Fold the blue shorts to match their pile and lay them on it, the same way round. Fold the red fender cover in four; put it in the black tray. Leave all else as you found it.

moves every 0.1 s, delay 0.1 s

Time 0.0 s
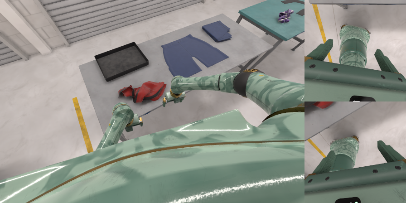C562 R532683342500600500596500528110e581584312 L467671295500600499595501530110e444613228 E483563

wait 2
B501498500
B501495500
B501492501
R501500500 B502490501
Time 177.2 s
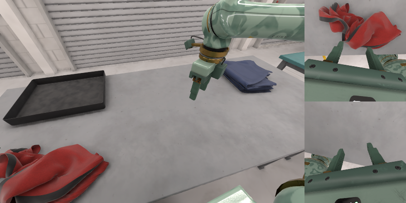C546 R539572330500600500571500571060e606518305 L397571279500600499600500500059e369516213 E480546

B509555488
B509552488
B508549489
B508546490
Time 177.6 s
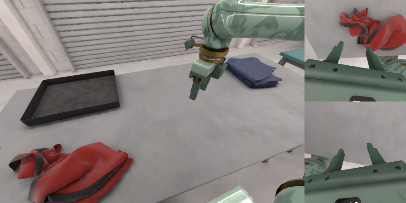C546 R539572330500600500571500571060e606518305 L398571279500600499600500500059e369516213 E480546

B507542490
B506539491
B506536492
B505531493
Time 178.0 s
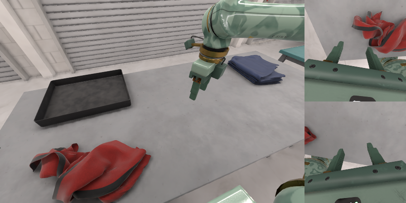C546 R539572330500600500571500571060e606518305 L397571279500600499600500500059e369516213 E480546

B504527494
B504523495
B503519496
B502515497
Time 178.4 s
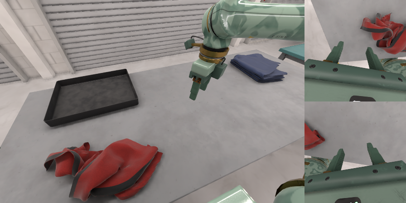C546 R539572330500600500571500571060e606518305 L398571279500600499600500500059e369516213 E480546

B502511498
B501507498
hold
hold
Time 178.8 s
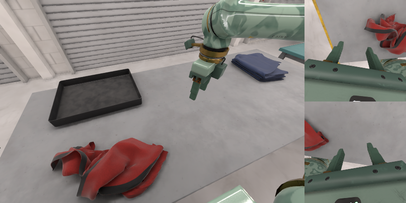C546 R539572330500600500571500571060e607518305 L398572279500600499600500500059e369516213 E480546

hold
hold
hold
hold
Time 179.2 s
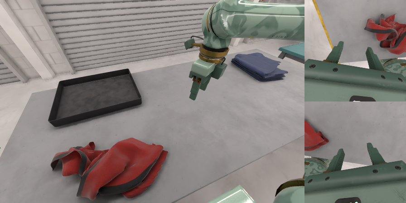C546 R538572330500600500570500571060e606518305 L397571279500600499600500500059e369516213 E480546

hold
E511502
E534505
E561509
E575511
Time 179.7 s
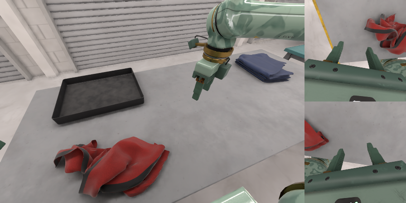C546 R543572328500600500574500568060e610518300 L400571284500600499600500496059e368516219 E483546

E567510
hold
hold
hold
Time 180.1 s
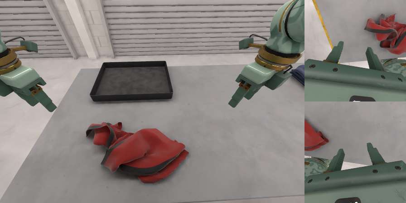C548 R568571313500600500590500545060e624517267 L418571309500600499595500468059e370515256 E499549

hold
hold
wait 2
R492500504500496500490 L500501500500502500490
R483500509500492500500 L501503501500505500500
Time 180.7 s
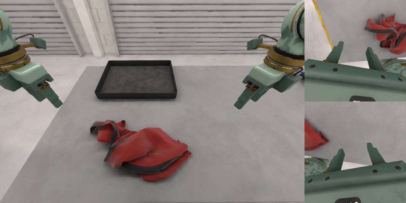C549 R570571311500600500590500543060e625517264 L420570311500600499594500466059e370515259 E500549

R475500513500488500500 L501505503500508500500
R470501515500485500500 L501507503500509500500
R467501515500484500500 L502507502500510500500
R467501515500484500500 L502506502500510499500
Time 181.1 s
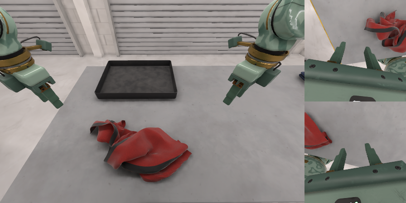C549 R560571317500600500582500557050e618515274 L420573312499600499590500457049e371516260 E500549

R467501514501484501500 L502506502500510499500
R466502513501484501500 L502507503500510500500
R467503512500483500500 L502507503501510500500
R467503512500484500500 L502507502500510500500
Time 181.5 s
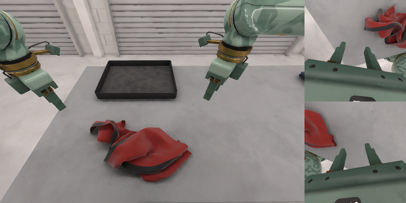C549 R545572323500600500565500576050e607514286 L421576313500600499582500443049e371518262 E500549

R467502511501484501500 L502507502500510500500
R467503510501484501500 L502507502500510500500
R467504509500484500500 L502507502500510500500
R467504509500484500500 L502507502500510499500
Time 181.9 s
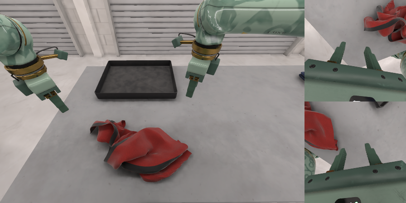C549 R531573328500600500545500589050e594515295 L422579315500600499573500431049e371520264 E500549

R467504508501484500500 L502507502501510499500
R467504508501484501500 L502507502501510500500
R467504507501484501500 L502507502500511500500
R467506506500484500500 L503507503500512500500
